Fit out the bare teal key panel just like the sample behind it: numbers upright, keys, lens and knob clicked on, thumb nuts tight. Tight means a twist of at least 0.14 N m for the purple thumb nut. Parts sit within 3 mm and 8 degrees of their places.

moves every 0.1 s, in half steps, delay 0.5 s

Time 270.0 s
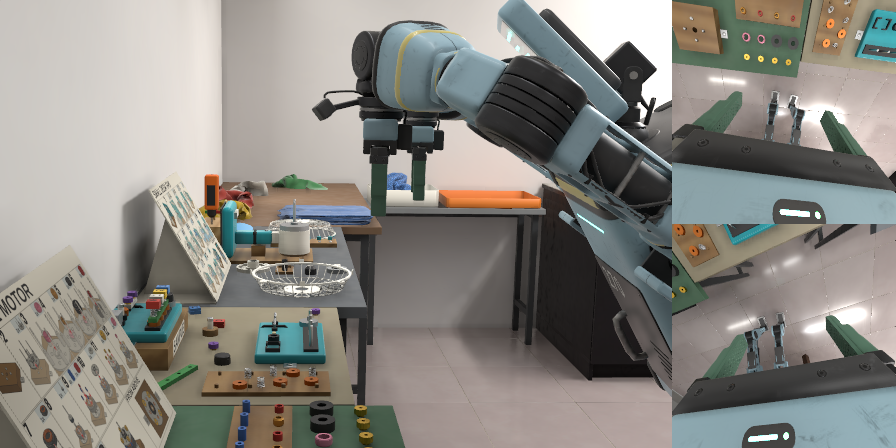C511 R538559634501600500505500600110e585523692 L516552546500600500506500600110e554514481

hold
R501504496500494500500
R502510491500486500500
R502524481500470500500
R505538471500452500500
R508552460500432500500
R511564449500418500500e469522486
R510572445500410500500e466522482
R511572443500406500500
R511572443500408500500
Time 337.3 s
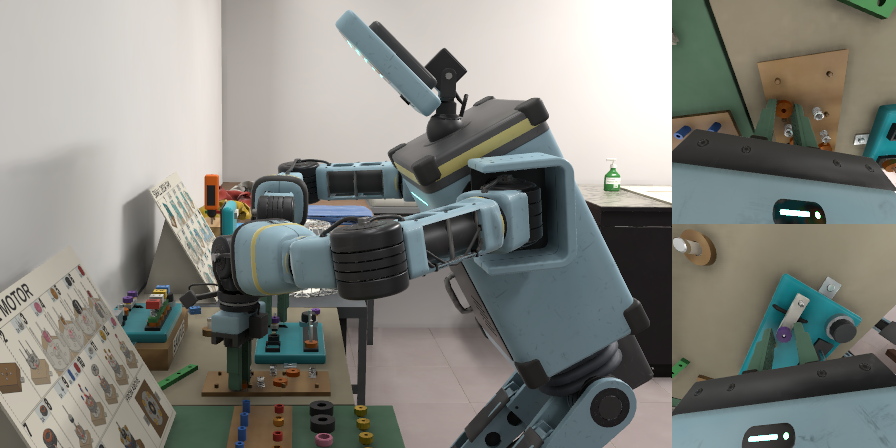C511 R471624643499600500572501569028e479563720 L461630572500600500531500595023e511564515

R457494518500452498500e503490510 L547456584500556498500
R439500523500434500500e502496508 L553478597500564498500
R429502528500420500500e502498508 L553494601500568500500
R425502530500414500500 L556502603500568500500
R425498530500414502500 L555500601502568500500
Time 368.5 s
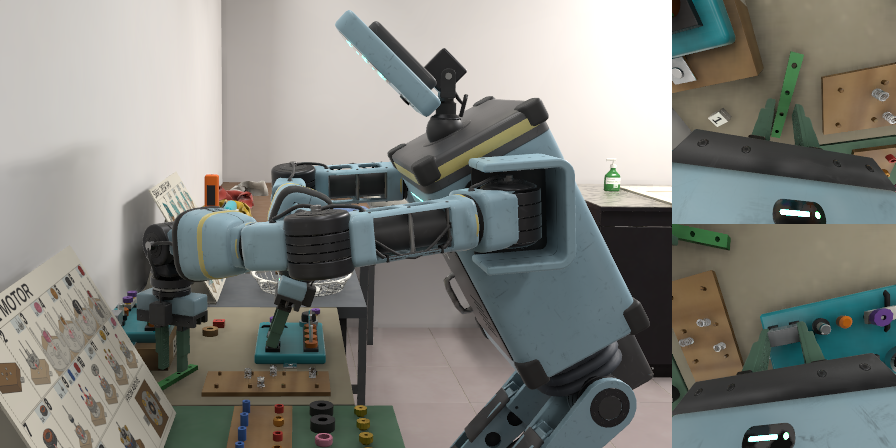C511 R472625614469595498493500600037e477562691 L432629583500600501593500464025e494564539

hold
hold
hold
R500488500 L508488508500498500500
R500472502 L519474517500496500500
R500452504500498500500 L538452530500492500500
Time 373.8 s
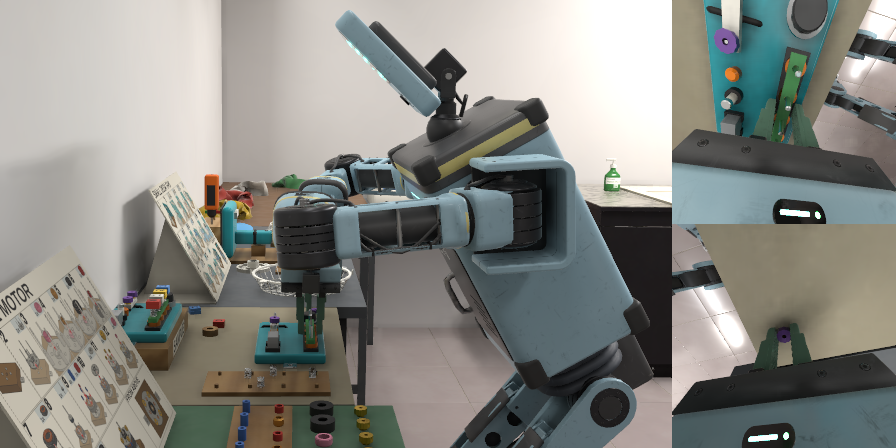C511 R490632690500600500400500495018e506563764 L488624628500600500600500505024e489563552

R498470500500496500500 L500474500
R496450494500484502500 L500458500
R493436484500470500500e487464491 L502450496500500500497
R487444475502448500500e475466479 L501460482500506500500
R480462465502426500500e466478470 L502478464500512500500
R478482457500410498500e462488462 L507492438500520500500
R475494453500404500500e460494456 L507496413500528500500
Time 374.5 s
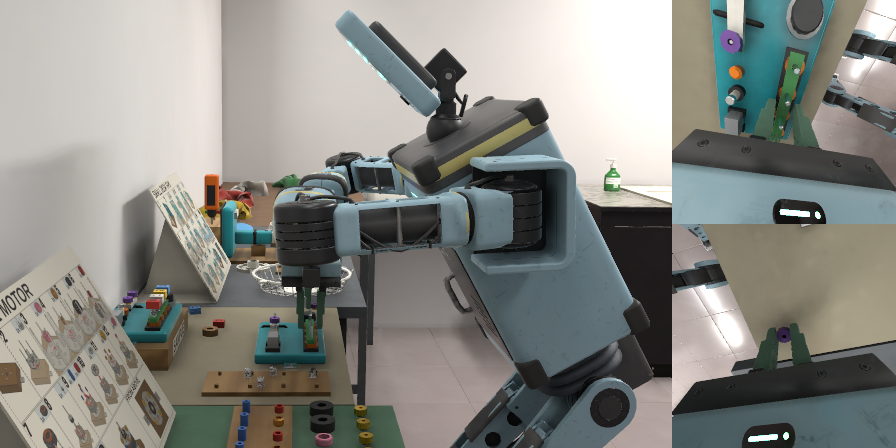C511 R490628690500600500400500493018e506561765 L488620628500600500600500505024e489562552

R475500453500400500500e462498456 L508500395500534500500
R473500453500398500500e463498454 L510502389500536498500
R473500453500396500500e465498454 L511510399498534498500
R475502453500396502500e470498458 L510518415498528500500
R473500453500398502500e472498457 L505516440500520500500
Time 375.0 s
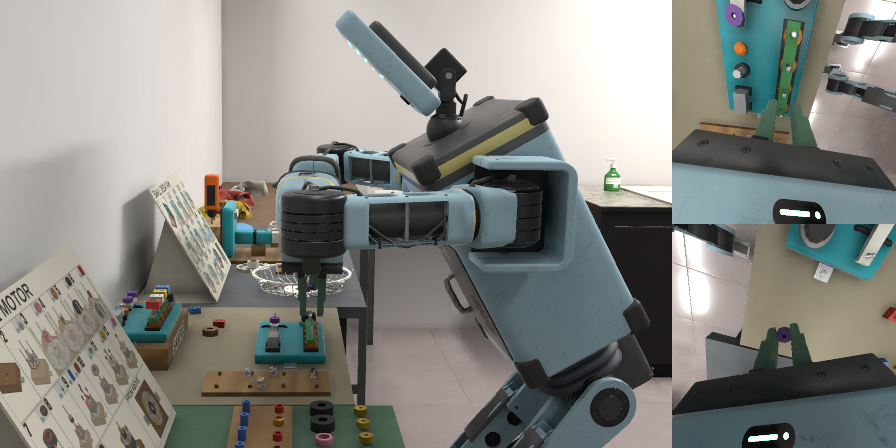C511 R485617681500600500424500436018e500555759 L489613618499600500600501494021e492557544

R473500453500398500500e471498451 L504512464500512500500
R475502453500398498500e473502451 L503510484
R476498455500398500500e478500457 L500502496498502500500
R478502459500410502500e482502463
R480510467500424500500e484506465
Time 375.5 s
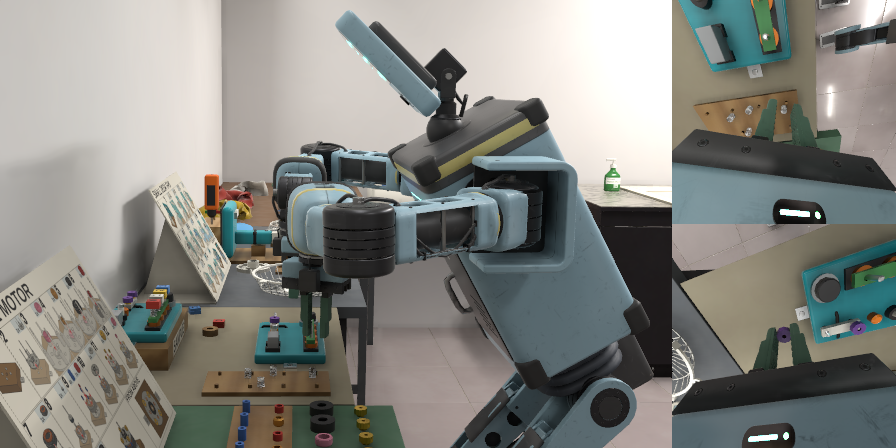C511 R478617669500600500509500400018e490554746 L492615592499600501594501465021e508558519

R485512477500446500500
R491512486500468500500
R498506492498484500500
hold
hold
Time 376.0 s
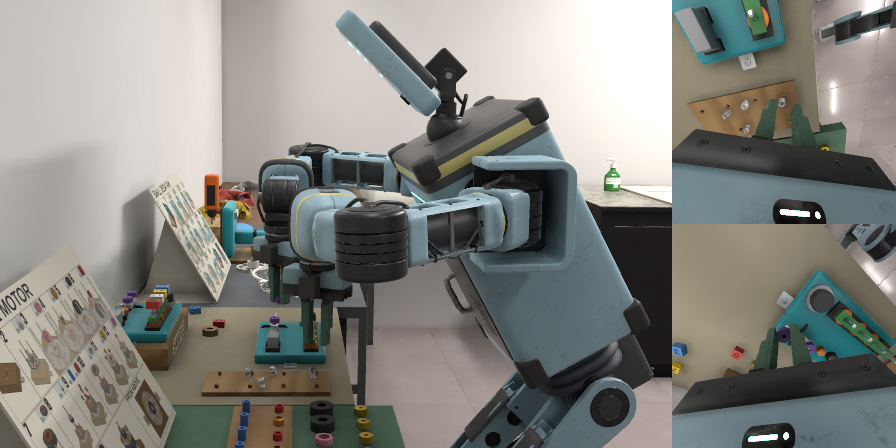C511 R472618657500600500583500444018e483554734 L492617589500600500592500461021e512559515

hold
hold
R500504502
R500508502
R500510500
R500510500
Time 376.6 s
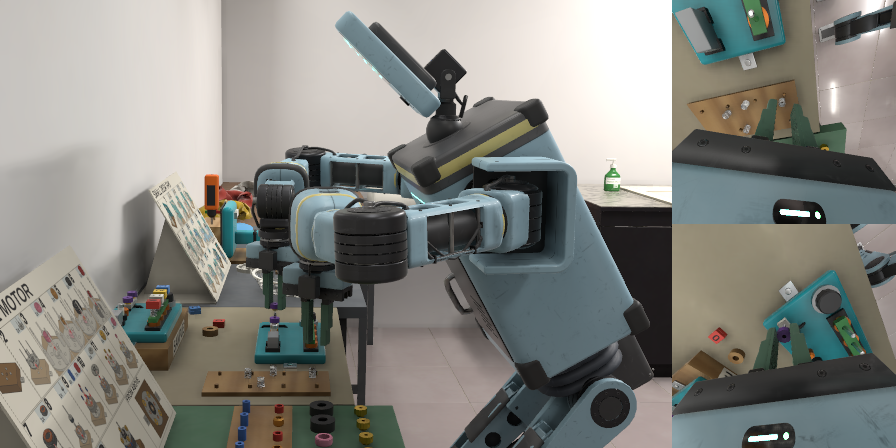C511 R471620654500600499593499464018e482556730 L492617589500600500592500461021e511559515

R500512500
R500512500
R500508500
hold
hold
R498502500500548502500
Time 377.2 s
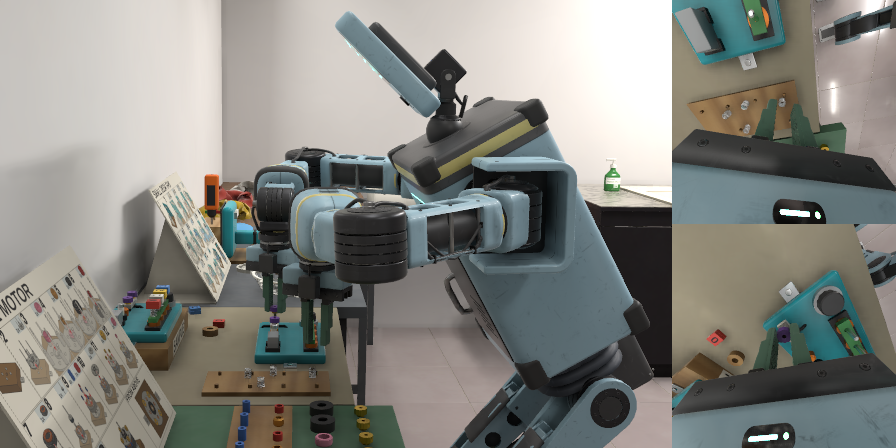C511 R471622654500600499593499464018e482557730 L492617589500600500592500461021e511559515

R498502500500596502500e500500498
R498502500500614500500
R498502500500616500500
R498502500500618500500e500502500
R498502502500618500500
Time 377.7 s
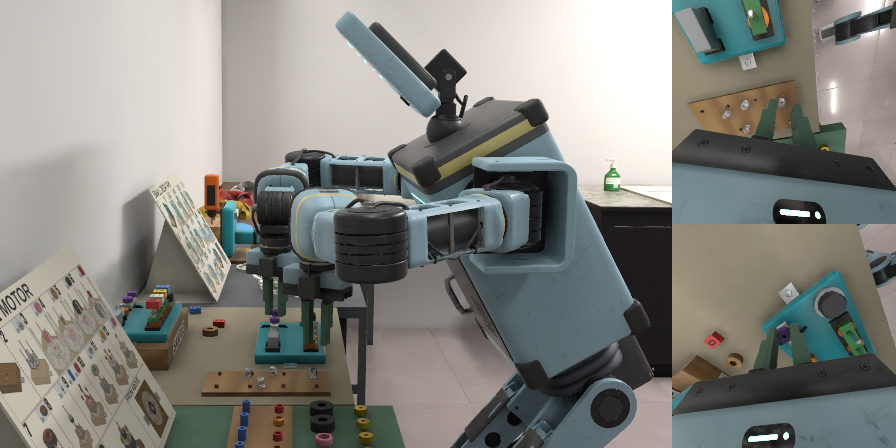C511 R471623654501600499592499460018e482558730 L493617589500600500592500461021e511559515

R498502502500616500500
R498502502500616500500e500504500
R498502502500618500500
R498502504500618500500
R498502504500616500500e500502500
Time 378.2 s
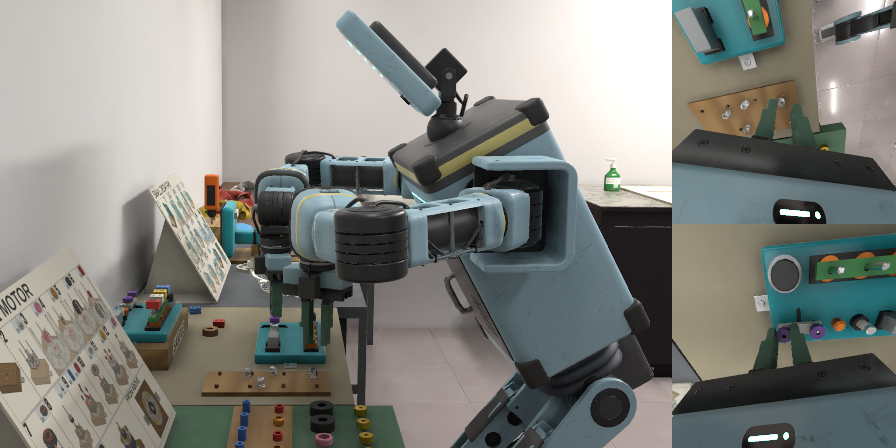C511 R471623654500600500510500401018e482558730 L493617589500600500592500461021e511559515

R498502504500616500500
R498502504500618502500
R498502504500618502500e502508506
R500502506500618500500
R500502506500616500500e502504504
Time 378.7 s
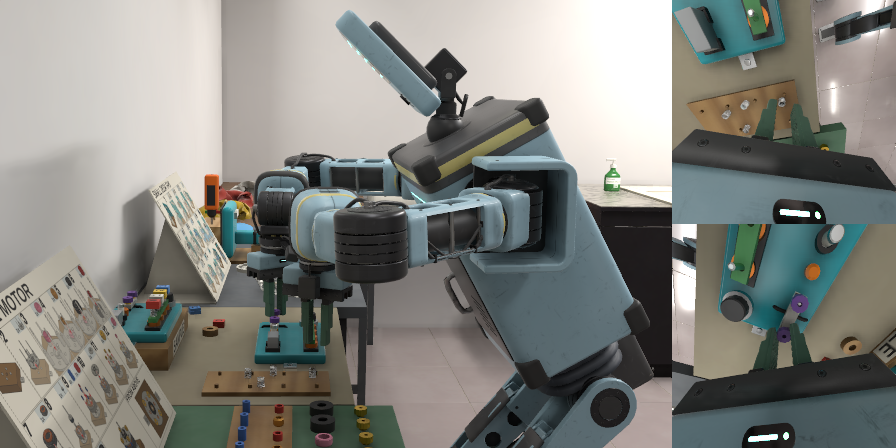C511 R471623653500600500417500444018e482560730 L492617589500600500592500461021e511559515

R500502506500616500500
R500502504500618500500e500502502
R502502504500618500500
R502502504500616500500
R502504504498616500500e502506504
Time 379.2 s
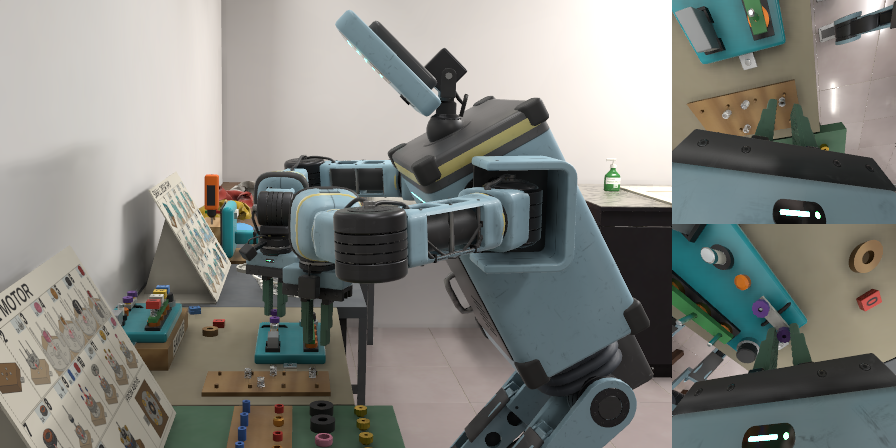C511 R470623653500600500412500547018e482561730 L492617589500600500592500461021e511559515

R502504504498618500500
R502504502500616500500
R502504502500616500500e502510504
R502504502498616500500
R502504502498610500500e502506502
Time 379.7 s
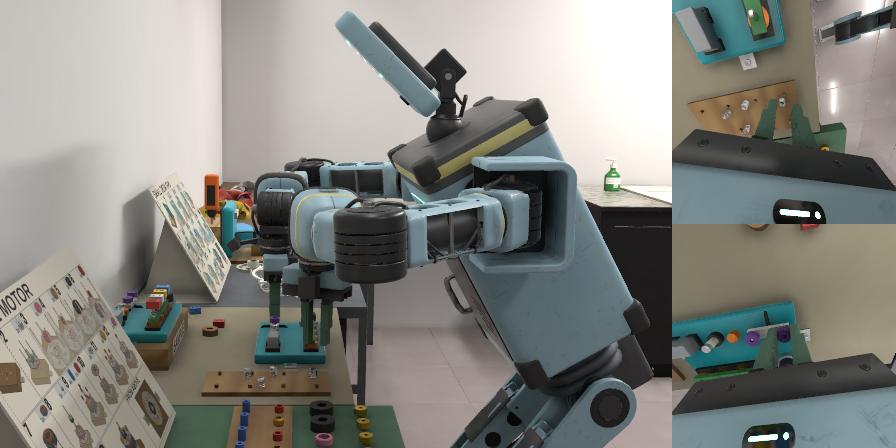C511 R470623654500600500500500600018e482563730 L492617589500600500592500461021e511559515

R502504502498570500500
hold
R500504500500504500500
hold
hold
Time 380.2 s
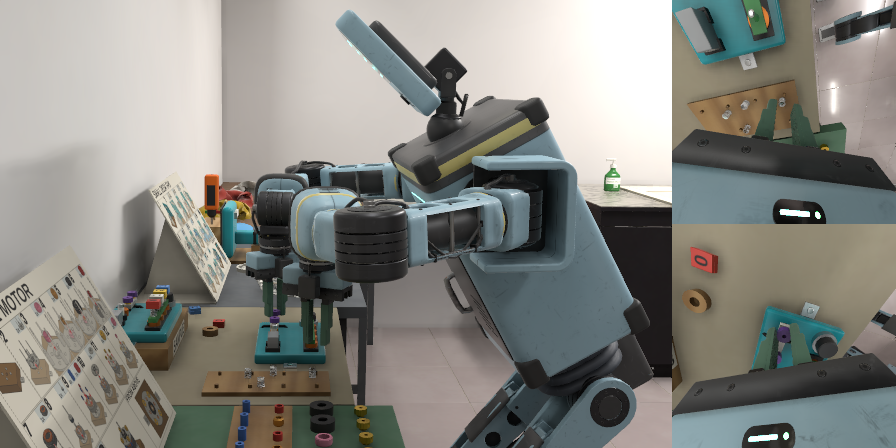C511 R470623654500600500588500548018e482565730 L492617589500600500592500461021e511559515

R500502502500500500510
R500500502500490500500
R502500500500448500500
R502498500500406500500
R500500500502384500500e498488498
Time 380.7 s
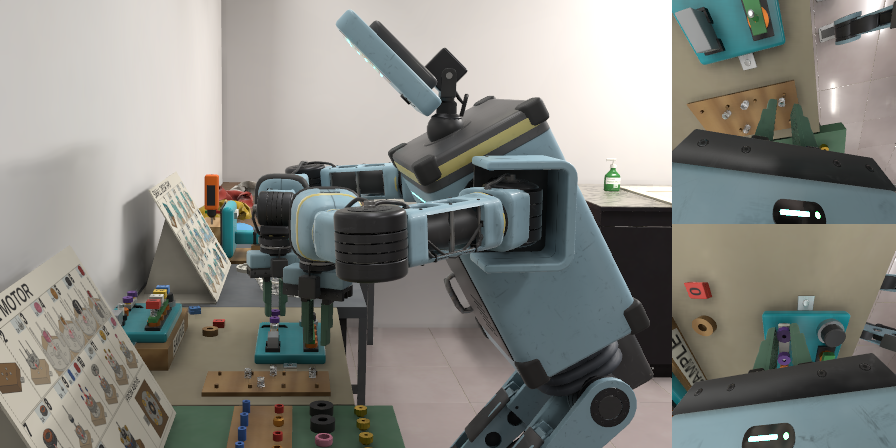C511 R470624654500600500596500528018e482565731 L493617589500600500592500461021e511559515

R500500500502380500500
R500500500502380500500
R500500500500380500500e500492502
R500500500500380500500
R500500500502380500500
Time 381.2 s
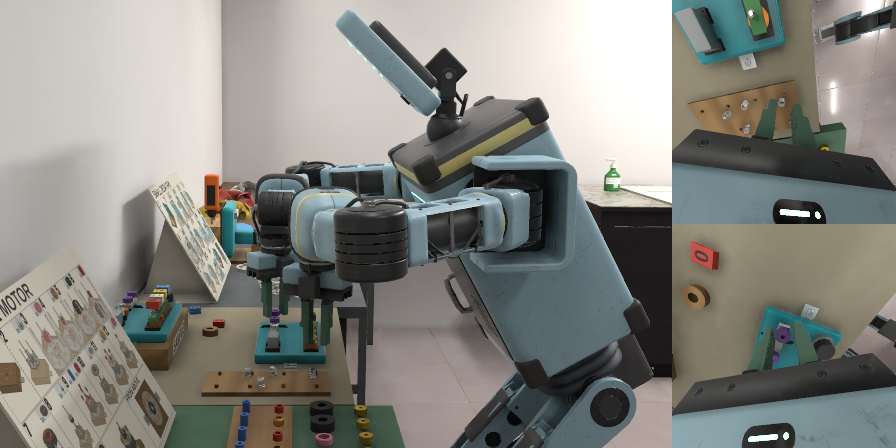C511 R471624654500600500573500569028e482565731 L492617589500600500592500461021e511559515

R500500500502380500500e498490496
R500500500502380500500
R500500500502382500500
R500500500500384500500
R500500500500386500500e500492500
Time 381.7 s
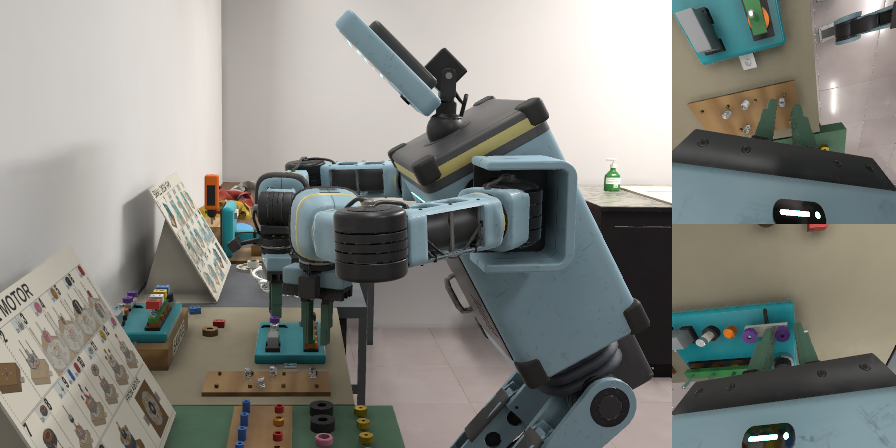C511 R471624654500600500470500595028e482562731 L492617589500600500592500461021e511559515

R500500500502386500500
R500500498502386500500
R500500500502386500500e500496502
R500500500500386500500
R498500500500386500500e500492500
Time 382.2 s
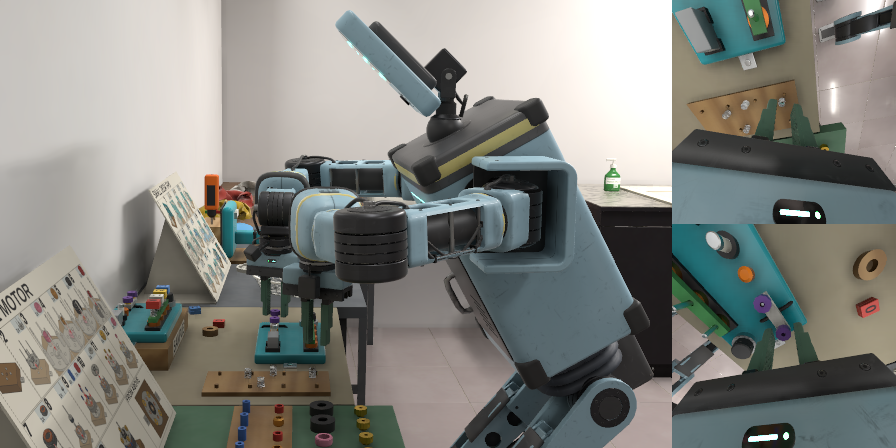C511 R471624654500600500401500517028e482561731 L492617589500600500592500461021e511559515

R498500500500386500500
R500498500502386500500
R502500500502386500500e500496502
R500500500500384500500
R500500500500386500500e500492500
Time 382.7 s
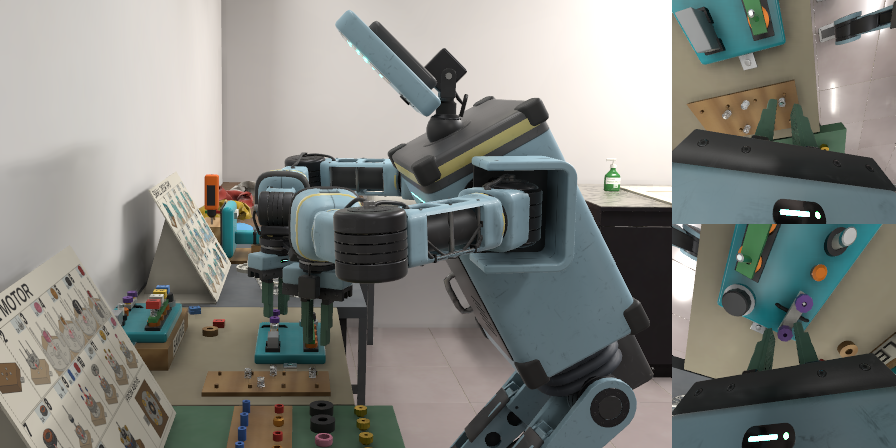C511 R471624654500600500437500422028e482560730 L492617589500600500592500461021e511559515

R500500500500386500500
R500500500500404500500
R500500500500448500500
R500500500500500500485
R500500500500558500500e500498500
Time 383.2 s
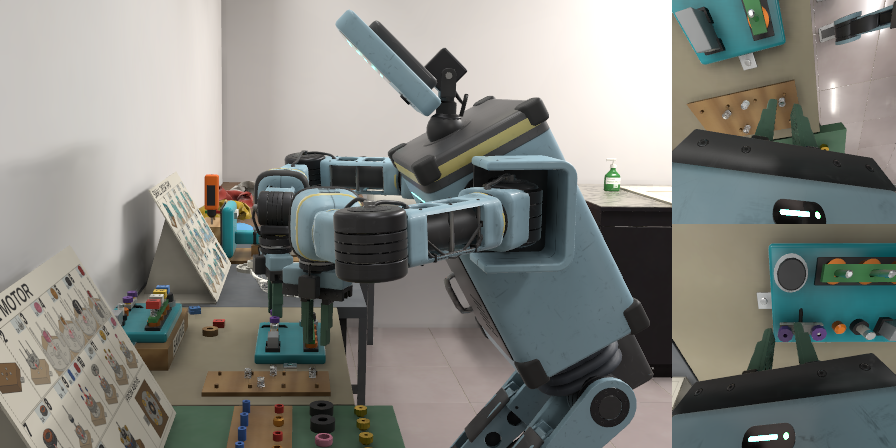C511 R471624654500600500538500408028e482558730 L492617589500600500592500461021e511559515

R500500500500598500500
R498500502500614500500
R498500502500616500500e500500502
R498500502500616500492
R498500502500616500500
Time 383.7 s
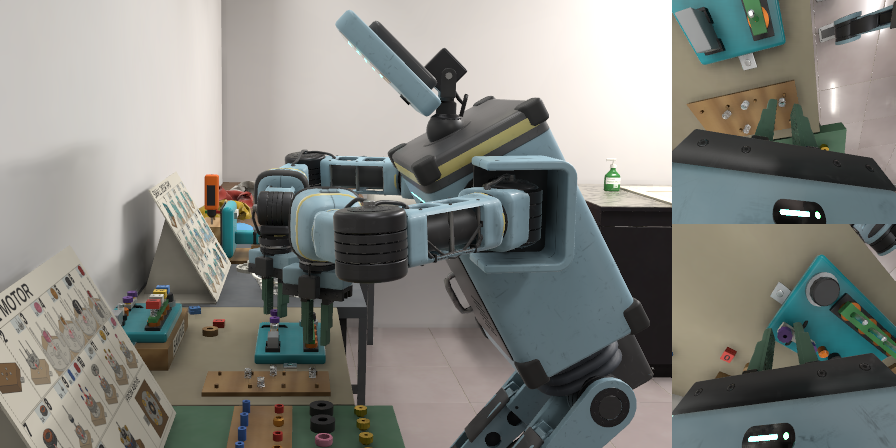C511 R471624654500600499575500434022e482558730 L492617589500600500592500461021e511559515

R496500504500616500500e500500500
R498500504500616500500
R498500504500616500500
R498500506500614500500
R498500506500614500500e502502504
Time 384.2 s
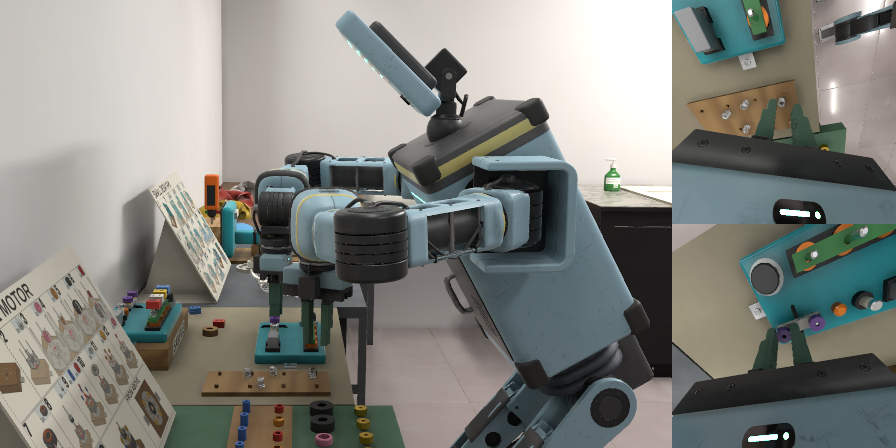C511 R471624654500600500480500402019e482559730 L493617589500600500592500461021e511559515

R498500506502616500500
R500500506502616500500
R500500506502616500500e500504502
R500500506500616500500
R502500506500618498500e500500500
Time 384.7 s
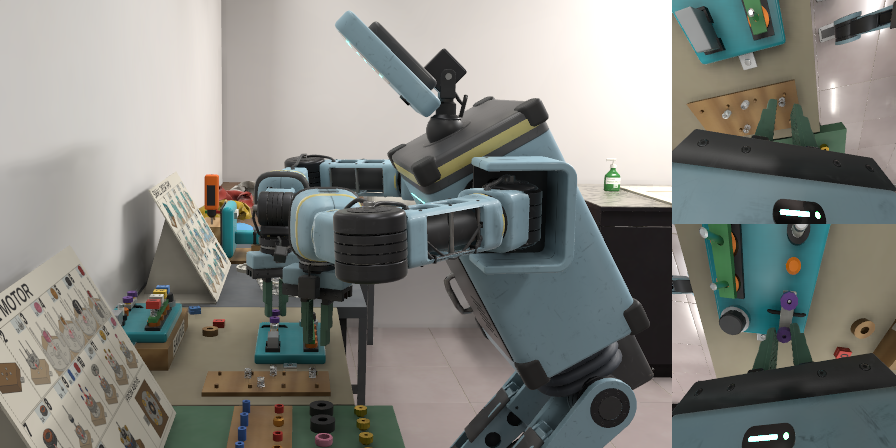C511 R471624653500600499405500469019e482561730 L492617589500600500592500461021e511559515

R502502506500620498500
R502502506500620498500
R502502506500620498500e502508504
R502502506500622498500
R502502504500622500500e500502500 L500500500
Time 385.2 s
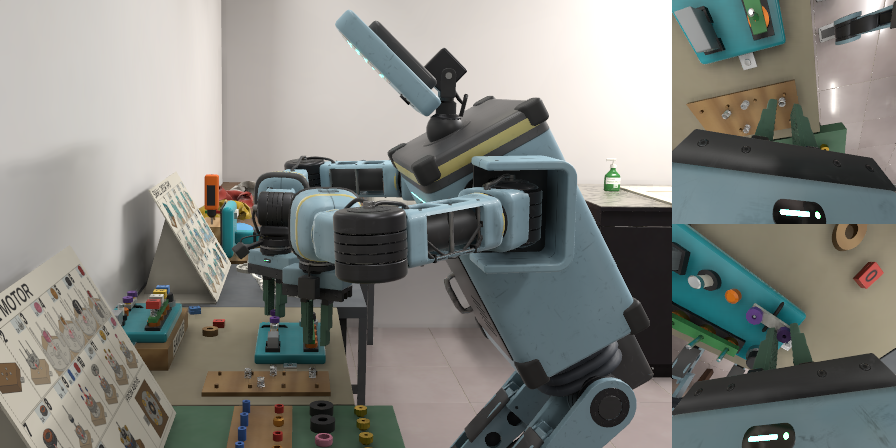C511 R470624653499600500428500569019e482562730 L492617589500600500592500461021e511559515

R502502504500620500500
R502502504500620500500
R502502502500620498500
R502502502500590500500e502506504
R502502502500542500500
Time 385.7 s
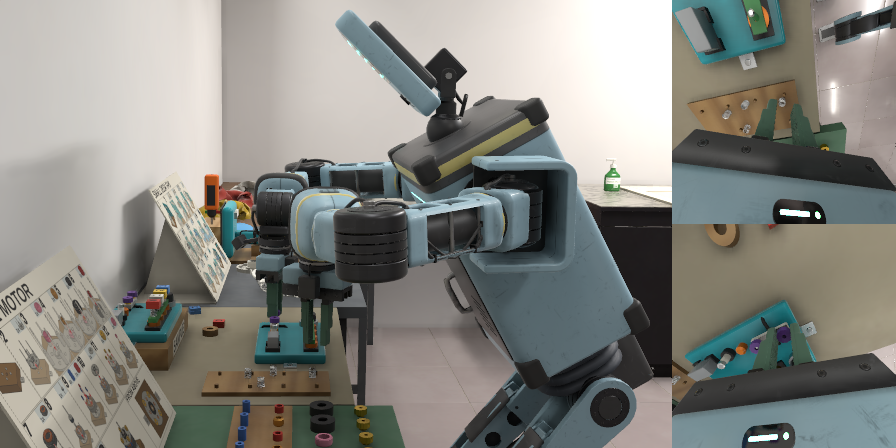C511 R470624654500600500531500595019e482563731 L492617589500600500592500461021e511559515

hold
hold
R500502502500500500510
R500500502500500500509
R502498502500490500500
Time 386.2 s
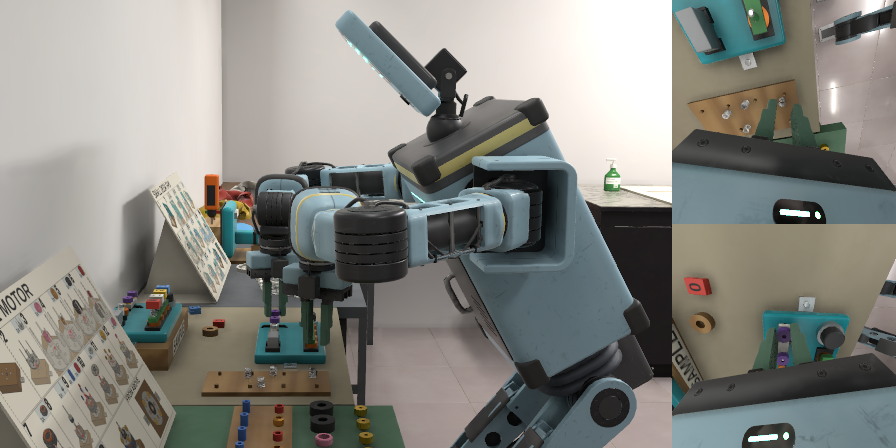C511 R470624654500600500595500530019e482565731 L492617589500600500592500461021e512559515

R502498500500448500500
R500498498500406500500e498490498
R498500498502384500500
R500500500502380500500
R500500500502380500500e500492502
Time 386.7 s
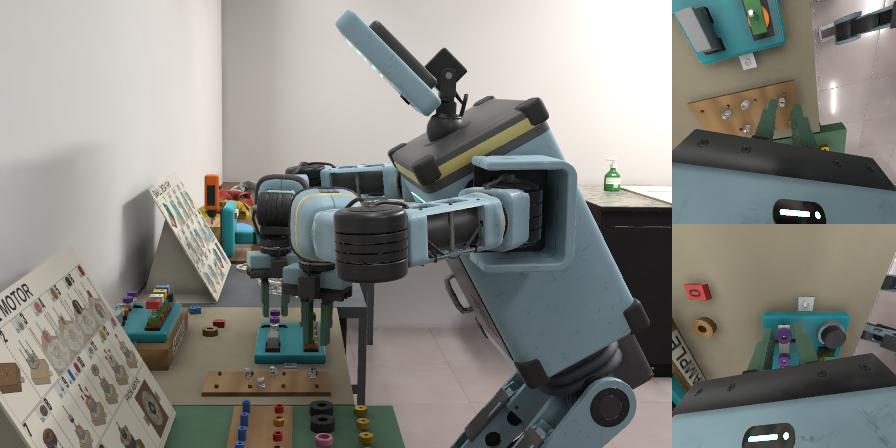C511 R471624654500600500596500529028e482565731 L492617589500600500592500461021e511559515

R500500500500380500500
R500500500500380500500
R500500500502380500500e498490498
R500500500502380500500
R500500500502380500500
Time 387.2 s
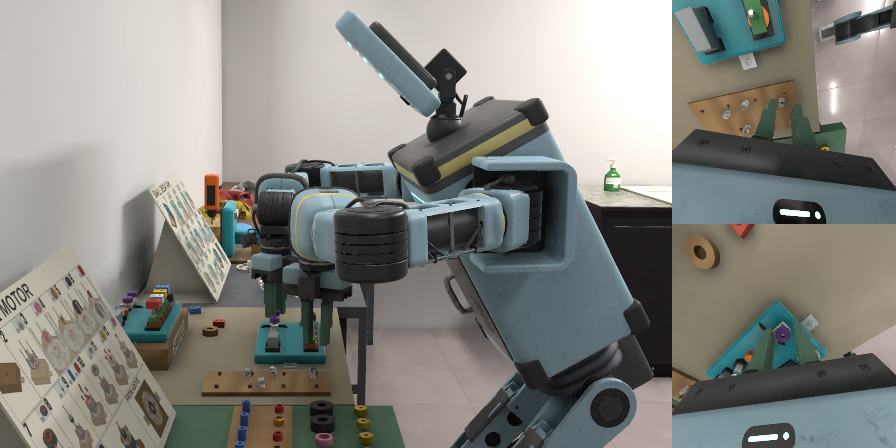C511 R471624654500600500536500593028e482564731 L492617589500600500592500461021e511559515

R500500500502382500500e500494502
R500500500502384500500
R500500500500386500500e500490500
R500500500500386498500
R500498500502386500500
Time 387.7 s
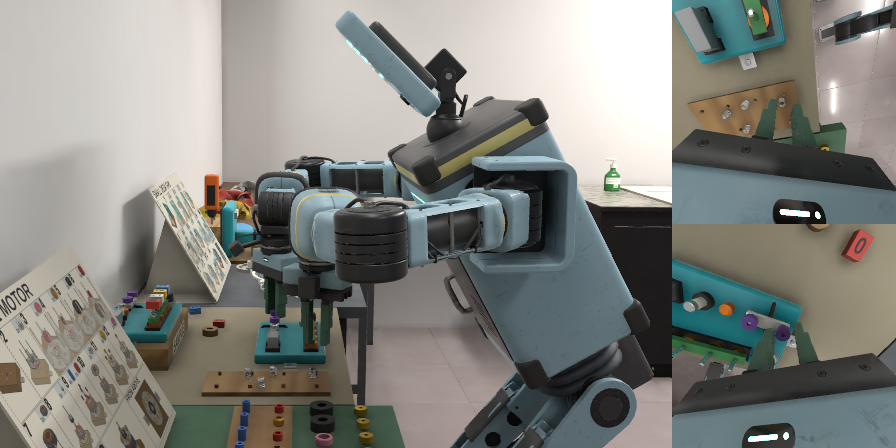C511 R471624654500600500432500573028e482562730 L492617589500600500592500461021e511559515

R500500500502386500500
R500500500500386500500e500492500
R500500500500386500500
R500500500500386500500
R500500500500386500500e500494500
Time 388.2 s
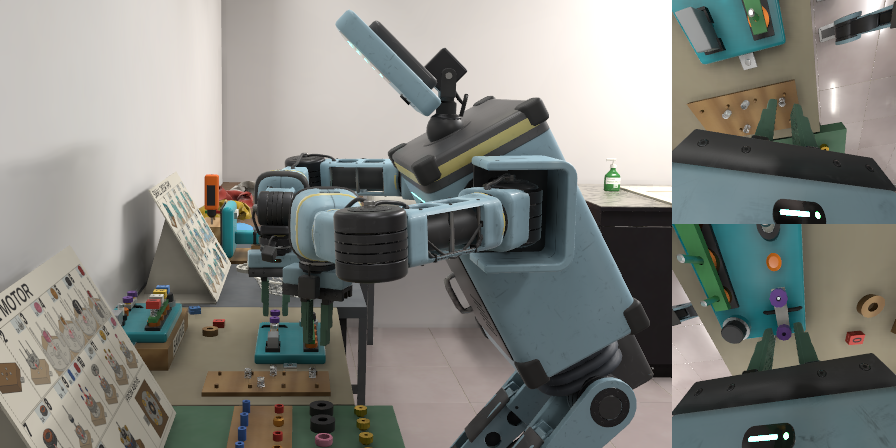C511 R471623654500600500403500474028e482560731 L492617589500600500592500461021e512559515

R498500500500386500500
R500500500500386500500
R502502500500384500500e500498500
R500500500500384500500
R500500500500404500500
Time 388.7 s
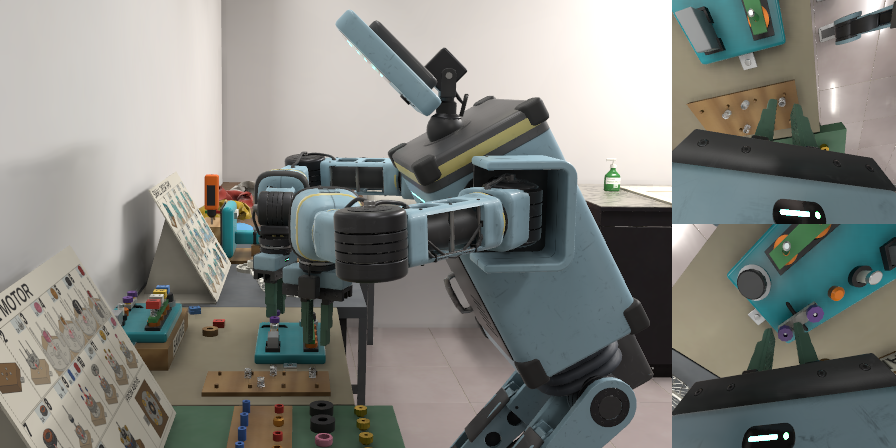C511 R471624654500600500475500403028e482559730 L492617589500600500592500461021e512559515

R500500500500448500500
R500500500500502500485
R500500500500560500500e500498500
R500502500500598500500
R498502502500612502500e500498500
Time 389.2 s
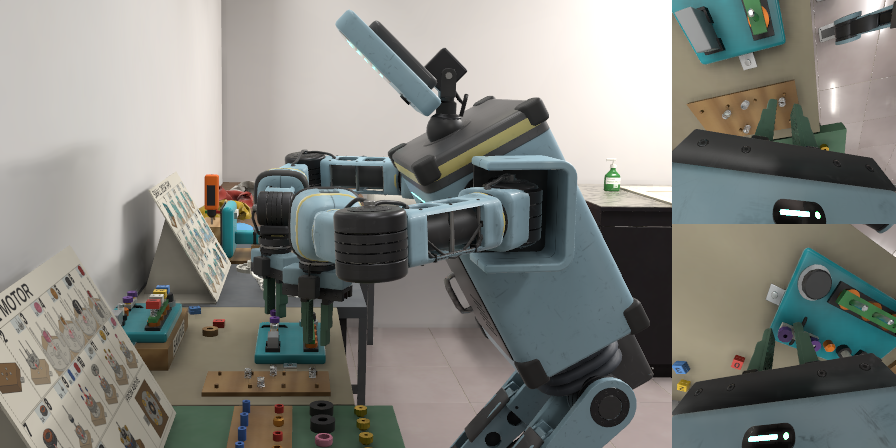C511 R471624654500600499572499431028e482558730 L492617589500600500592500461021e512559515

R498502502500616500500
R496502502500616500492
R496502502500616500500e500502500
R496502504500616500500
R496502504500616500500
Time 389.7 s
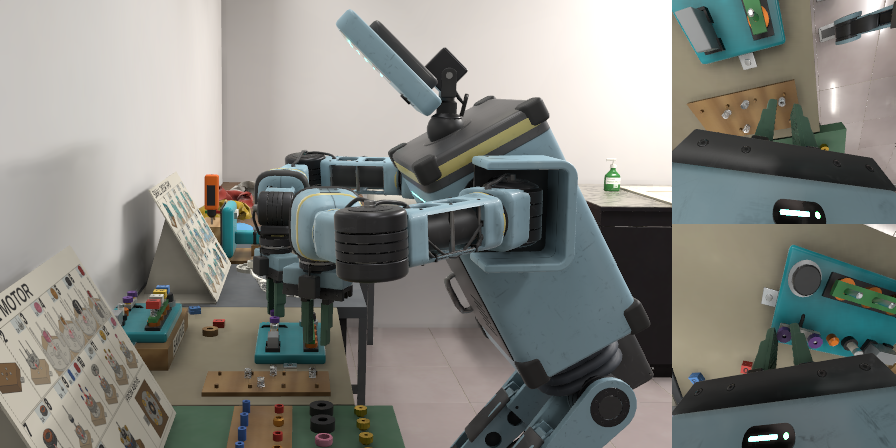C511 R471624654500600499543499410019e482558730 L493617589500600500592500461021e512559515

R496502506500616500500e500502500
R498502506500616500500
R498502506502616500500
R498502506502616500500
R500502506502616500500e500502500
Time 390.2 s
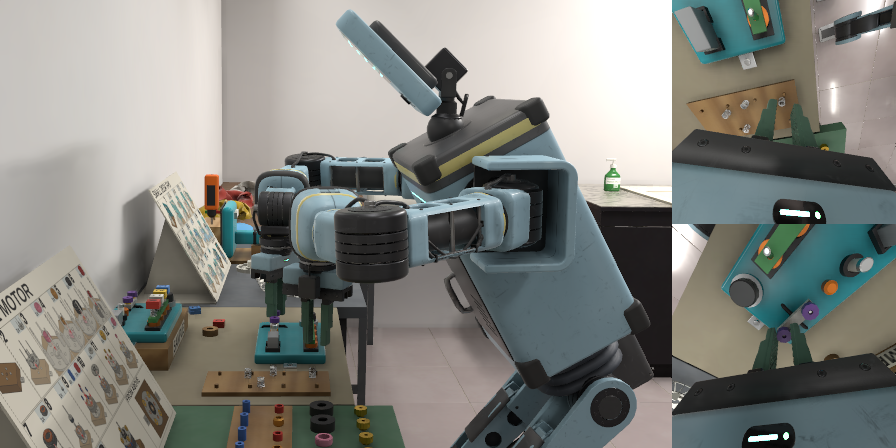C511 R471624653500600499442499419019e482559730 L492617589500600500592500461021e512559515

R500502508502616500500
R500502508500616500500
R502502506500618500500e502506504
R502502506500620498500
R502502506500620498500e500504500
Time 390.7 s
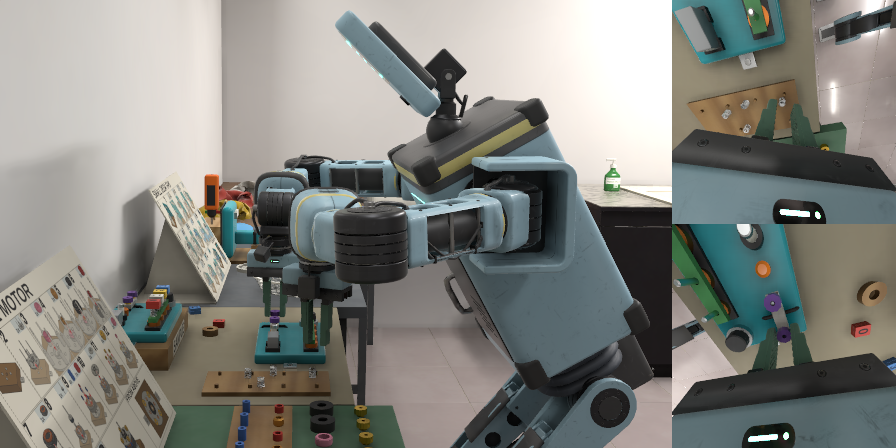C511 R470624653500600499401500512019e482561730 L492617589500600500592500461021e511559515

R502502506500622498500
R502502506500622498500
R502502504500620498500e502506502
R502502504500620498500
R502502504500622500500e500502500
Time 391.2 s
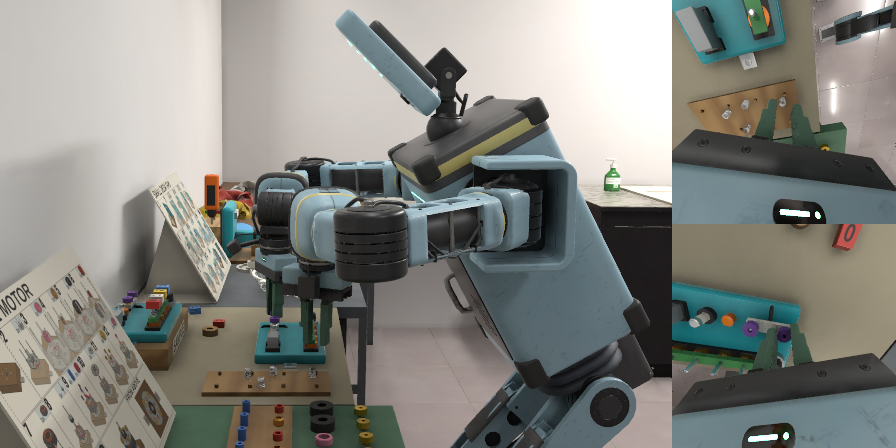C511 R470624654499600499465500594019e482562730 L492617589500600500592500461021e512558515

R502502502500620500500
R502502502500590500500
R502502502500542500500
hold
hold
